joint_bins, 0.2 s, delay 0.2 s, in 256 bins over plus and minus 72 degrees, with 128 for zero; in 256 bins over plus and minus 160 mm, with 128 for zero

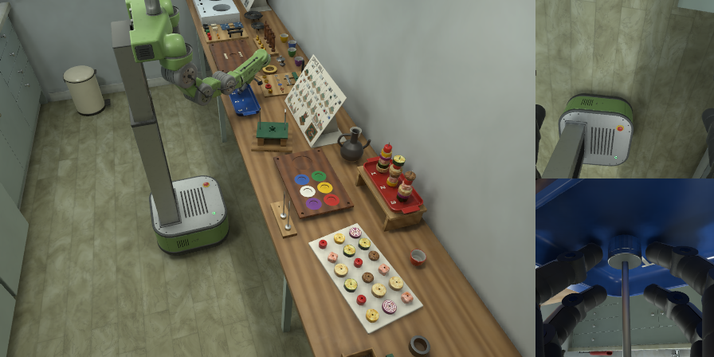R joints -36 31 35 30 88 -140 -142, 411 209 884, -50 29 -82, -51 -86 0, 31, tips 19 -23 147, 18 24 147, -18 23 146, -18 -23 147. L joints 89 27 54 27 128 137 -135, 96 750 933, 0 0 -100, 100 10 0, 126, tips 18 74 147, 18 -74 147, -18 -74 147, -18 74 147. Torso joints 684. Base. Camera 4 -1731 2141, 20 67 -71, 96 -29 0

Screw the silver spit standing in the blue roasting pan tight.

128 131 125 127 128 127 126 13 128 134 128 128 126 128 128 121 127 128 134 128 128 128 128 128 128 128 128 255 128 128 128 128 128 128 128 128 128 128 128 128 128 128 128 128
